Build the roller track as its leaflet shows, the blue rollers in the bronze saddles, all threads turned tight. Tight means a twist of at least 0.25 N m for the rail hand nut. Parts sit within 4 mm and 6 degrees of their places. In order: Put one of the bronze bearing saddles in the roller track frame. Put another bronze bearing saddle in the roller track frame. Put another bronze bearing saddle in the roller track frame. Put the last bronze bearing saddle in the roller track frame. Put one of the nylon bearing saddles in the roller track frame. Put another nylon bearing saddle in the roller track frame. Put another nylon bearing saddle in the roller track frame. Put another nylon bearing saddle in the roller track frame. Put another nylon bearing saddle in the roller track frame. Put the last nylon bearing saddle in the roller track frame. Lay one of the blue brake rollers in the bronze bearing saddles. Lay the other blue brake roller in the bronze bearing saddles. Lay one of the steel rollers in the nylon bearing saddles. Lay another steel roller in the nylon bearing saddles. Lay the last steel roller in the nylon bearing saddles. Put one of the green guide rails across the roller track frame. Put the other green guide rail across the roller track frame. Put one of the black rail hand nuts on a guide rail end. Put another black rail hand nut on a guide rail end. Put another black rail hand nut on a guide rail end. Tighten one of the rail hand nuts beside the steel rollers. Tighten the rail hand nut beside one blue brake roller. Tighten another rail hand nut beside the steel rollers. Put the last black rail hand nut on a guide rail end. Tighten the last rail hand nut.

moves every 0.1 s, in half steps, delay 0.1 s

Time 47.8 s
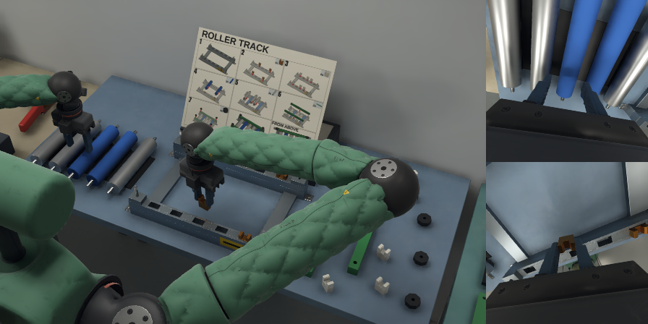C544 R468805534501600500582499443030e567718460 L377808590500600500591500458057e255747558

R411496485499474502500e455500573
R443508491499484502500e470508551
R471512493501492503500
R490510494502496501500
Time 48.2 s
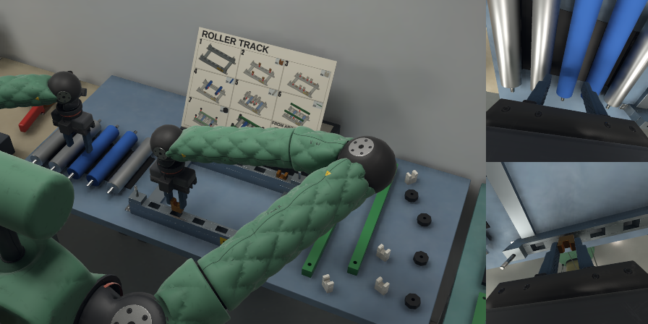C544 R451806532501600500590499456030e559716474 L377808590500600500591500458057e255747558

hold
hold
hold
hold
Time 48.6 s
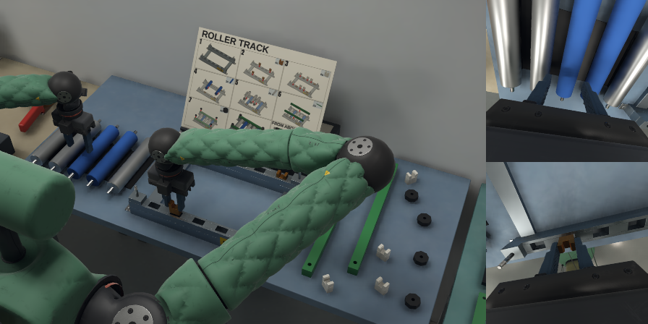C544 R451807531501600501590500457030e558717475 L377808590500600500591500458057e255748558

hold
R501498496
R503500493
R502504490
R500506494
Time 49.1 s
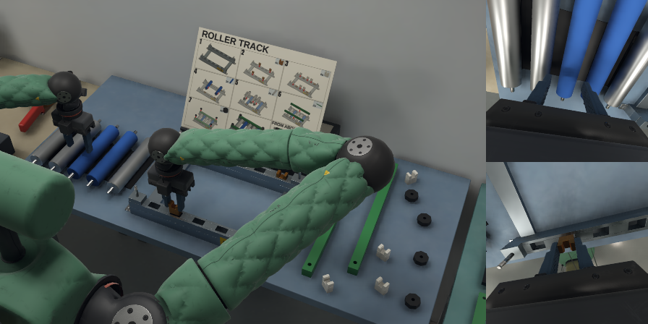C544 R451808531501600501590500457030e558717475 L377808590500600500591500458057e255748558

R501506498
R501506498
R501506498
R501508496
